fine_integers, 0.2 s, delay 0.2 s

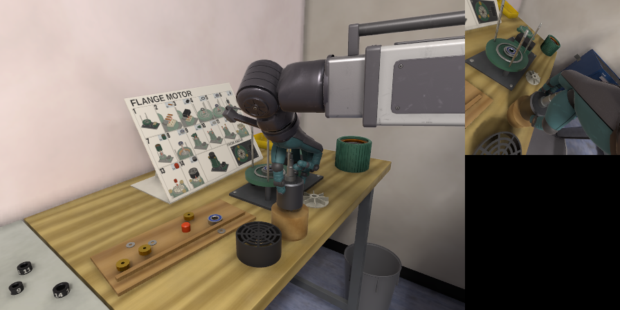R 546 -10 935, 0 0 -100, -12 -99 0, 46, tips 15 16 122, 25 77 123, 7 77 123, -8 29 71, -16 30 62. Base. Camera 296 501 1194, 58 -74 -33, -80 -60 -4
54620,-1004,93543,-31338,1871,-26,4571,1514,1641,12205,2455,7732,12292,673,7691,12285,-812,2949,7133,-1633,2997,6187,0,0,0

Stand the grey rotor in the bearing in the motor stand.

54725,-996,96253,-31347,1879,-24,3103,1993,5891,10454,2166,5368,11806,501,5222,11409,-806,2817,6617,-1605,3024,5802,-10,18,0
